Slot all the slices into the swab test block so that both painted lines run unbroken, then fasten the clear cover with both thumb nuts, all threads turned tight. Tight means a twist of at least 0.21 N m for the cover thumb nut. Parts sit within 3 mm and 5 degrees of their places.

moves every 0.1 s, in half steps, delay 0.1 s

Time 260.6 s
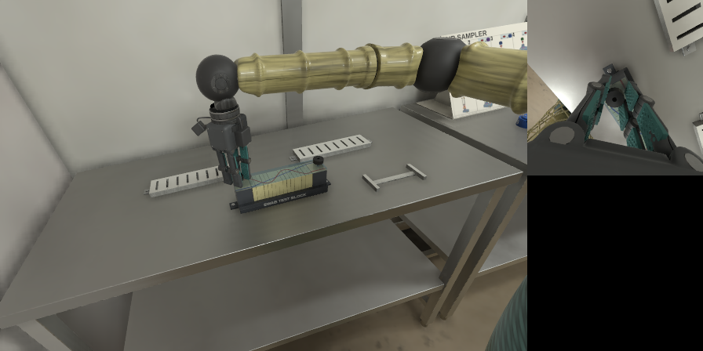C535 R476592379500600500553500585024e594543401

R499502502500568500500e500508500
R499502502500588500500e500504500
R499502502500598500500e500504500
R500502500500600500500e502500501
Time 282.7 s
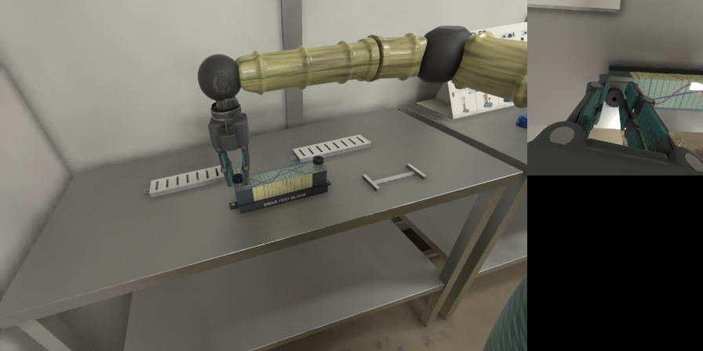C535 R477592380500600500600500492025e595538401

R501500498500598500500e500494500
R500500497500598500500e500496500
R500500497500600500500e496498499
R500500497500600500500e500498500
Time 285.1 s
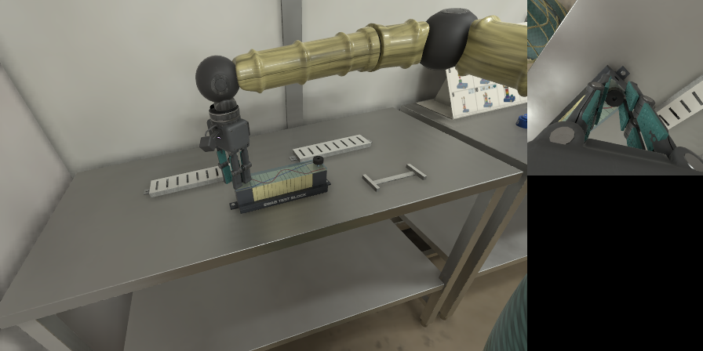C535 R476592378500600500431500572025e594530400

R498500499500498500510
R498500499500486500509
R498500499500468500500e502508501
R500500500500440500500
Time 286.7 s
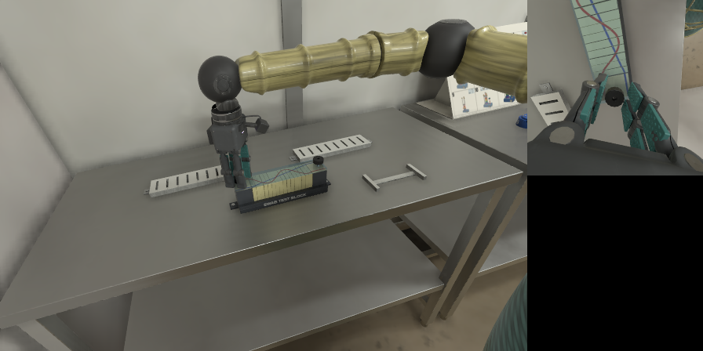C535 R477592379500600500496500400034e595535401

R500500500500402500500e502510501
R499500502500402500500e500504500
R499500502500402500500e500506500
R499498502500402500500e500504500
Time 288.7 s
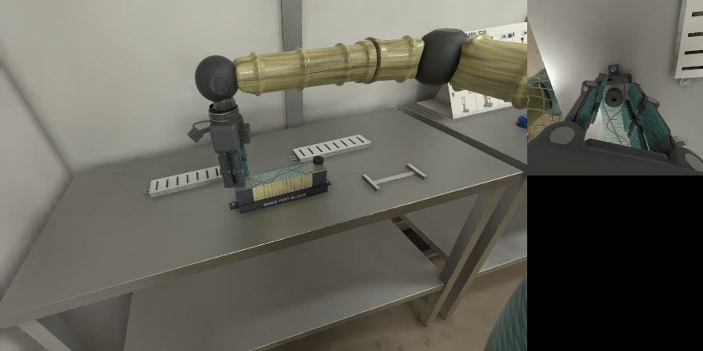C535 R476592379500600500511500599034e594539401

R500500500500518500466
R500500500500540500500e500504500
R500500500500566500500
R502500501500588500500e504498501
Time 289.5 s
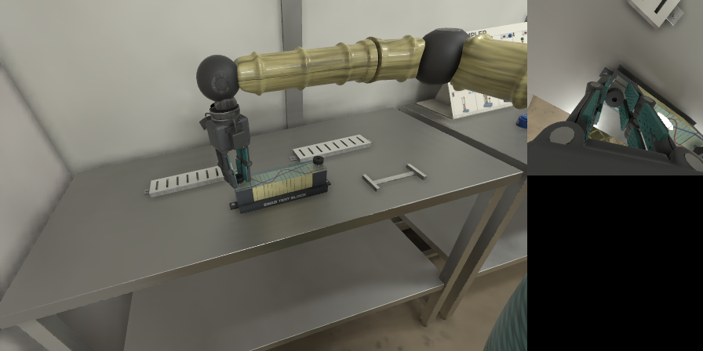C535 R476592380500600500587500549026e594539401

R501500498500600500500e500492500
R501500498500598500500e500496500
R501500498500598500500e502500501
R500500497500598500500e500496500
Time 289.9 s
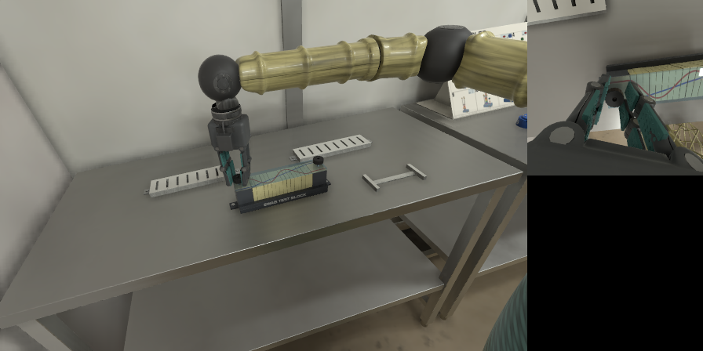C535 R477592380500600500597500475026e595538401

R500500497500598500500e500496500
R500500497500598500500e500500500
R500500497500598500500e500496500
R498500496500600500500e498492499
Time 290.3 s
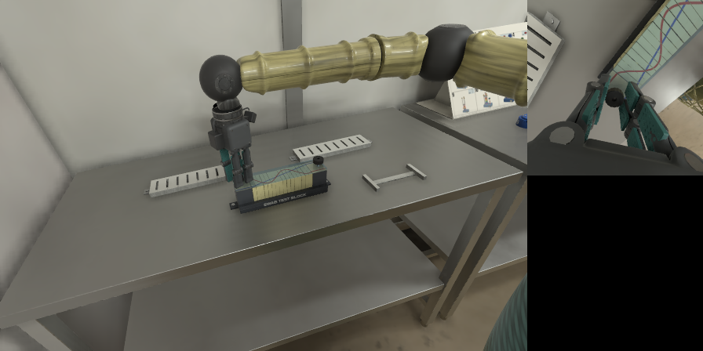C535 R477592379499600500554500416026e596537401

R498500496500600500500e498490499
R497500498500598500500e498492499
R497500498500598500500e494496498
R497500498500598500500e498494499
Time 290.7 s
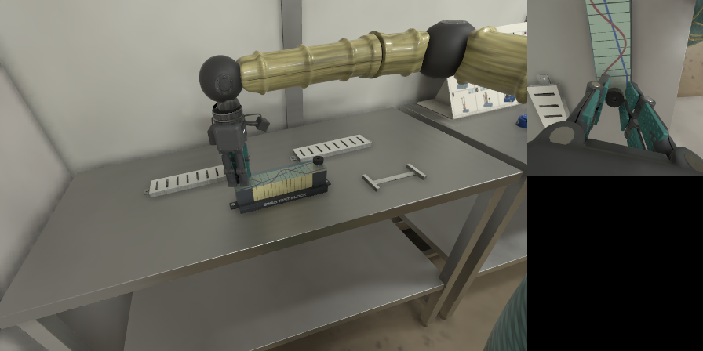C535 R477592379500600500481500402026e595536401

R496500499500598500500e498496499
R496500499500600500500e498496499
R496500499500600500500e498496499
R496500499500598500500e498494499
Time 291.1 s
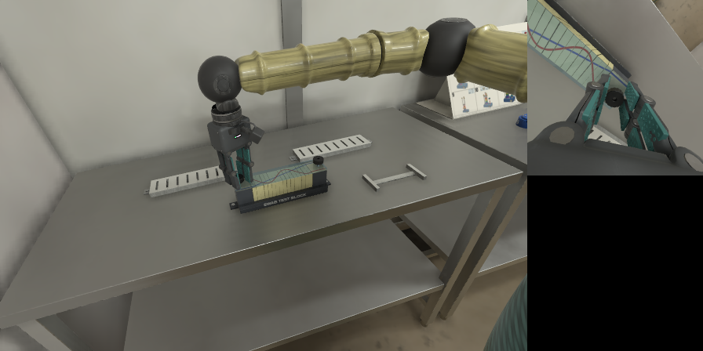C535 R477592378500600500413500450026e595534401

R494500501500598500500e497490498
R494500501500598500500e497490498
R496500502500600500500e498494499
R496500502500600500500e498492499
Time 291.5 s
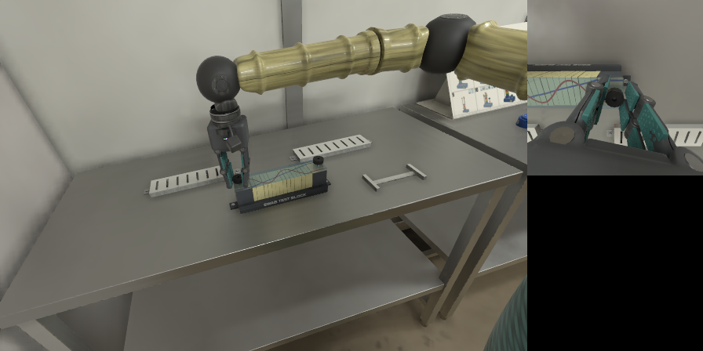C535 R476592378500600500401500513026e594533400

R497500500500592500500e498494499
R497500498500576500500
R495500496500550500500e498496499
R495500496500524500500
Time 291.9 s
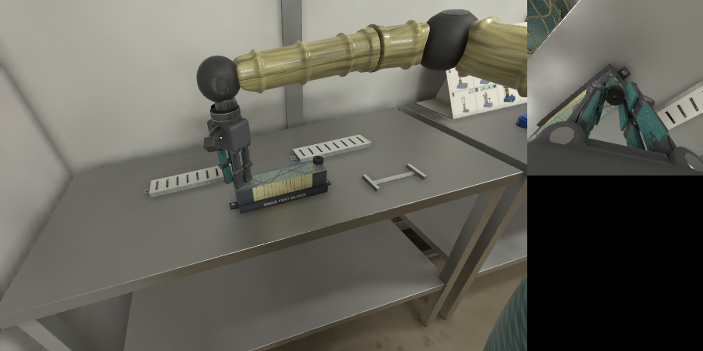C535 R476592379501600500429500570024e594531400

hold
hold
R495500496500518500500
R495500496500532500500e498498499
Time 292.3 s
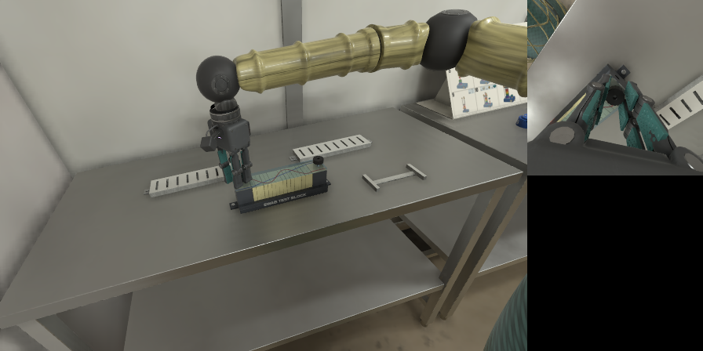C535 R476592379501600500432501573024e594531400

R494500498500538500500
R494500498499538502500
R494500498500526503500e500500500
hold
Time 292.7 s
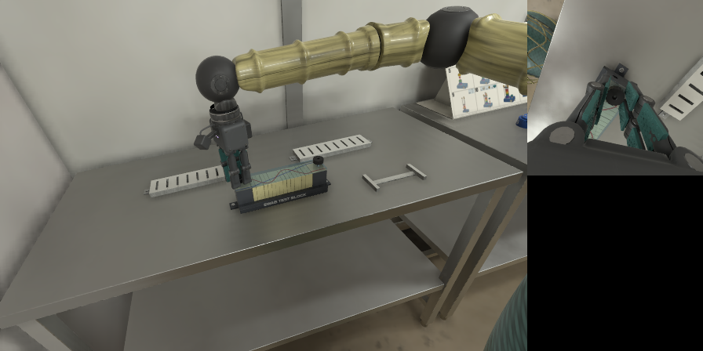C535 R476592379501600500453500588025e594530400

hold
hold
R495500496499482502510
R495500496499460502500e502506501
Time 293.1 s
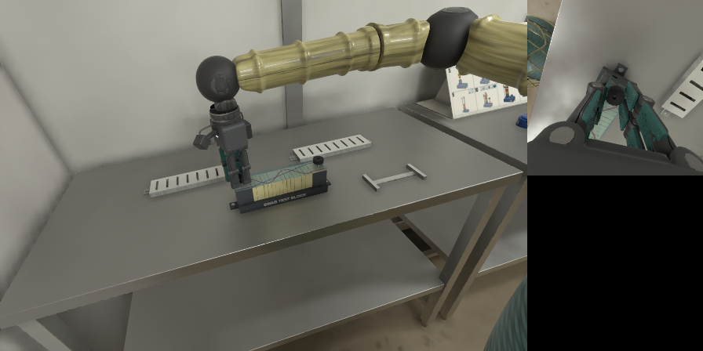C535 R476592379501600500449500586029e594530400

R497500498500432500500e497512500
R501500498500412500500e502510501
R503500500499402502500e503510502
R503498500499400502500e503508502
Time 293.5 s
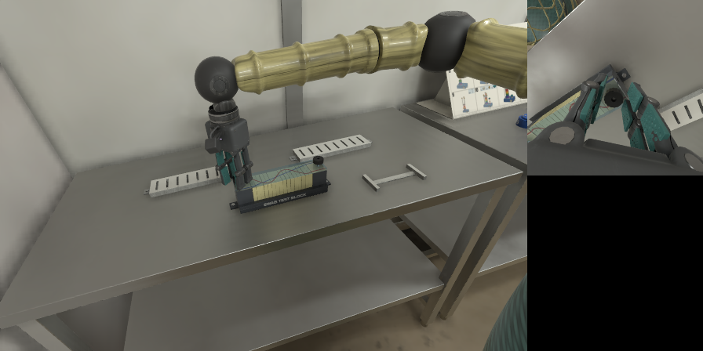C535 R476592378500600500409500541034e594532400

R501500498500410500500e502508501
R501500498502426501500
R501500498500450500500e502506501
hold
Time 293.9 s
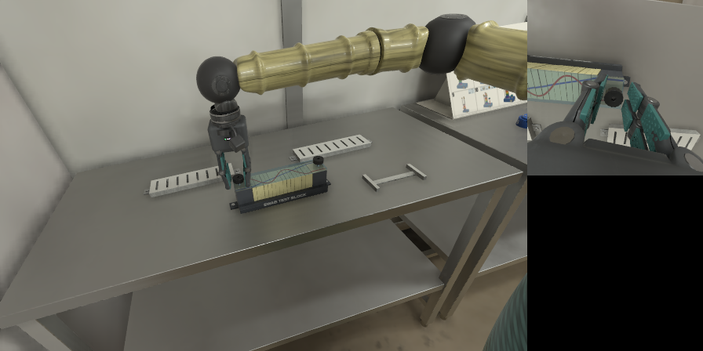C535 R476592378500600500401500486034e594533401

R500500500500496500500
hold
R500500500500500500466
hold
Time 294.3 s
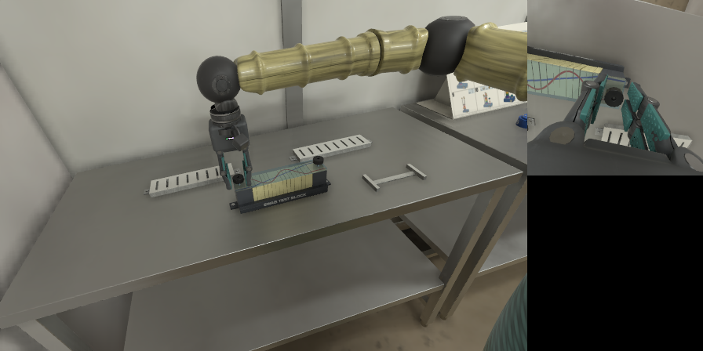C535 R476592378500600500401500484034e594534401

R500500500
hold
hold
R497500500500510500500
R497500500500526500500
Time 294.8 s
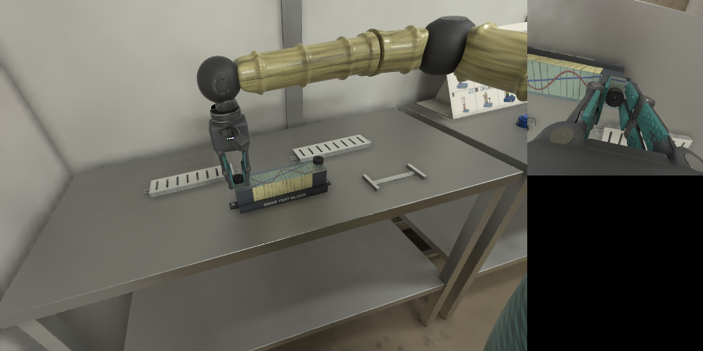C535 R477592378500600500401500484025e595534401

R498500499502536501500e500498500
R498500499502538501500
R498500496500528500500
hold
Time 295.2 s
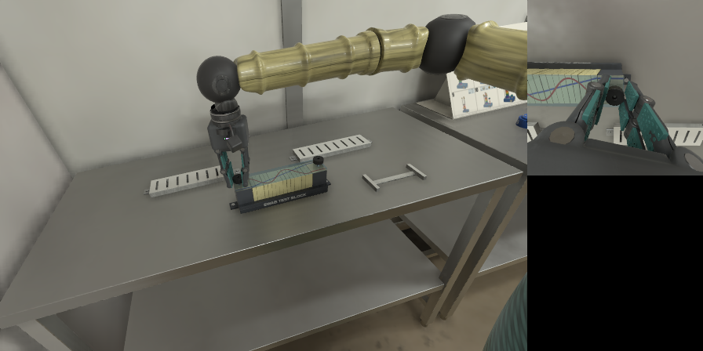C535 R476592379500600501400500508025e594532400

R498500496500506500500
hold
hold
R498500496498514499500
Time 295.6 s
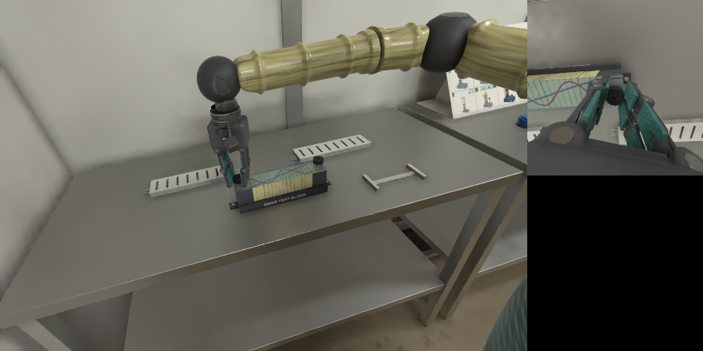C535 R476592379500600501401500511024e594532400

R496500495498528499500e498502499
R496500495500538500500
R496500495500542500500e498500499
R496500495499532502500
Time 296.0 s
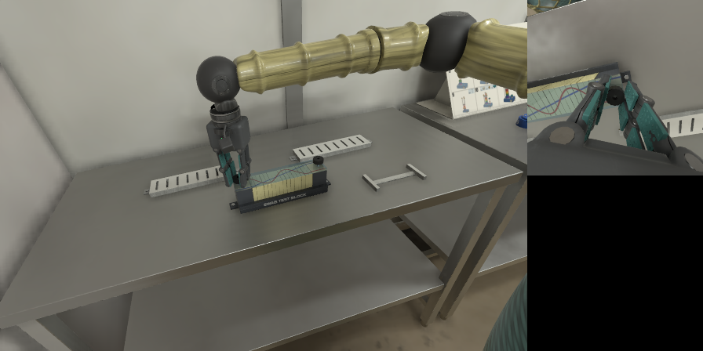C535 R476592379501600501405500532024e594532400

R496500495499518502500
hold
hold
R496500495499506502521
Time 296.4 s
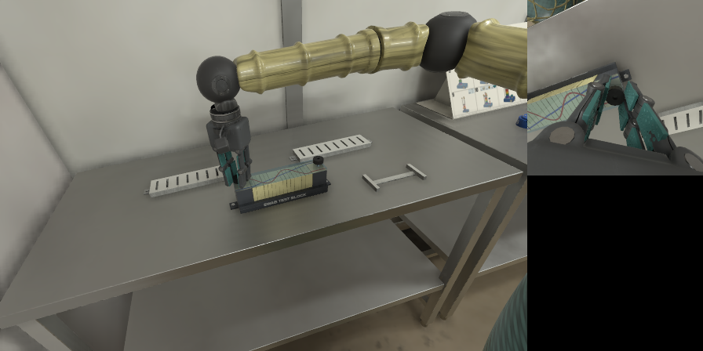C535 R476592379500600501407500537024e594532400

hold
hold
hold
hold
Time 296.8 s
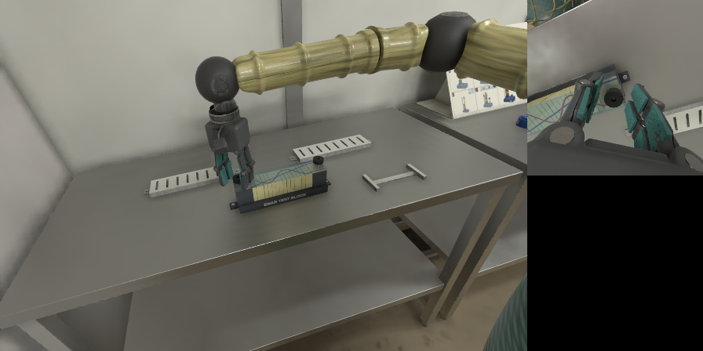C535 R476592378500600500408500538045e594532400

hold
hold
R500484500
R500464500
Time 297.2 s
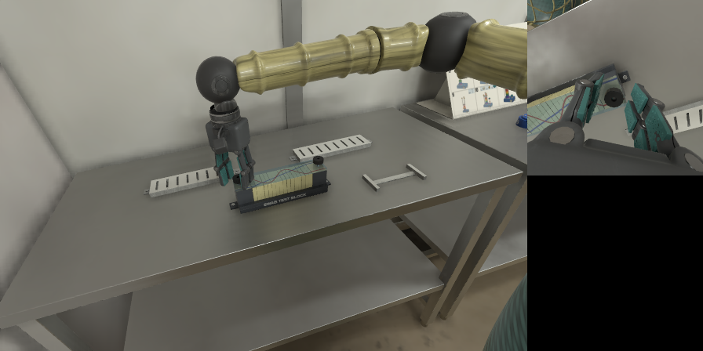C535 R476591378500600500408500539045e594531400

R500440500
R501420498e498456496
R501412498e496456495
R500416500e498458493
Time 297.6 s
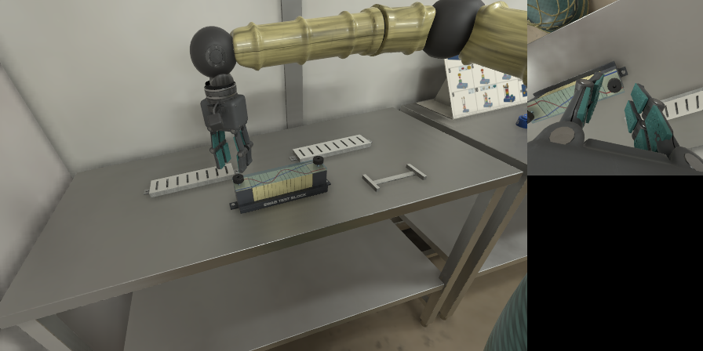C535 R476577378500600500408500539045e595524400

R500436500e496466492
R500456500e495474494
R500480500e497492498
Re500500500
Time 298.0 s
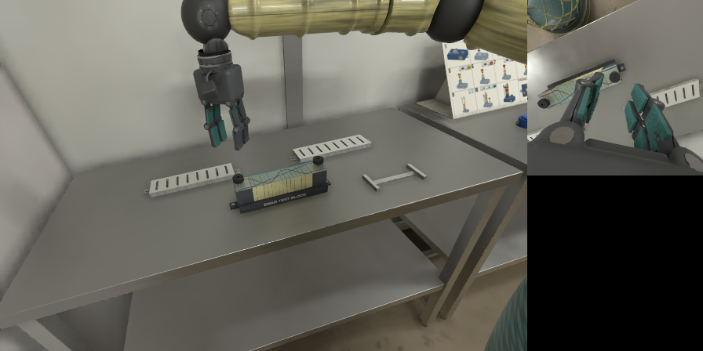C535 R476565378500600500408500539045e594517398

hold
hold
hold
hold
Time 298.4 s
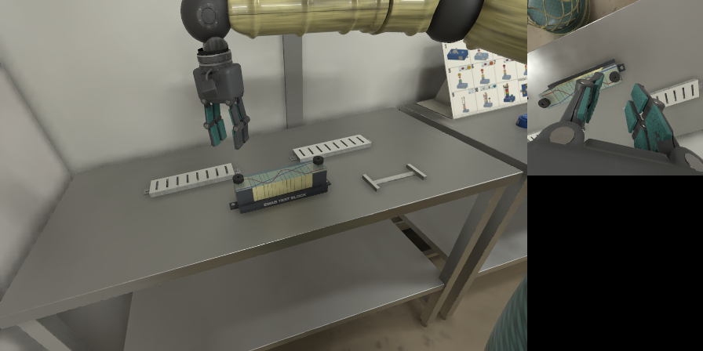C535 R476565378500600500408500539045e594517398

hold
hold
hold
hold
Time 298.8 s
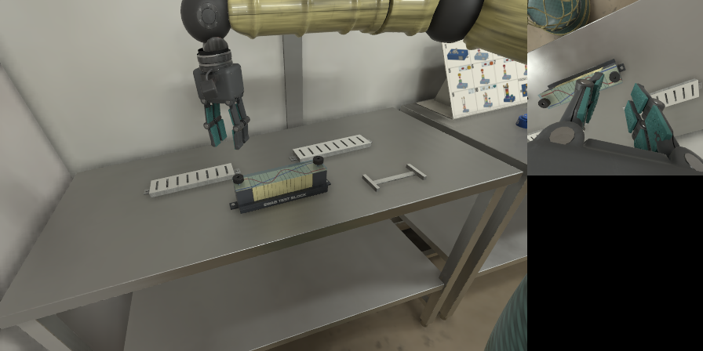C535 R476565378500600500408500539045e594517398

hold
hold
hold
hold
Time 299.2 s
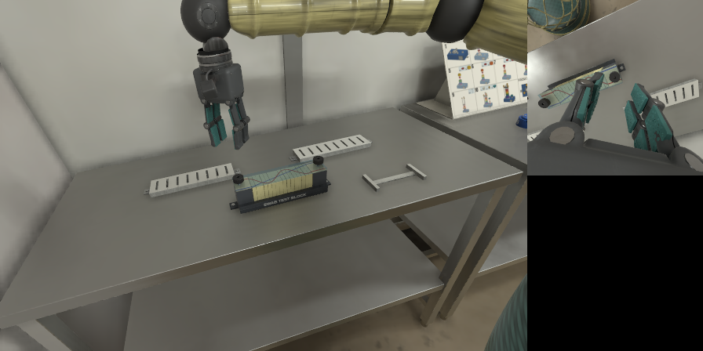C535 R476565378500600500408500539045e594517398

done
